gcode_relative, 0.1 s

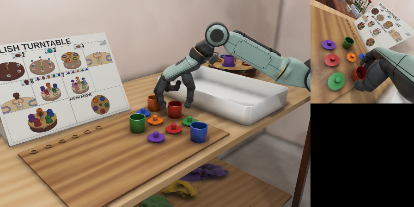R 508 344 857, 0 0 -100, 77 64 0, 61, tips 19 17 149, 30 96 150, 8 96 150, -13 49 80. Base. Camera -123 1044 1245, 67 -64 -38, -69 -72 -1

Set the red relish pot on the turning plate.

G91 G1 X-0.7 Y0.6 Z-2.4 A0.0 B0.0 C0.0 S60.9
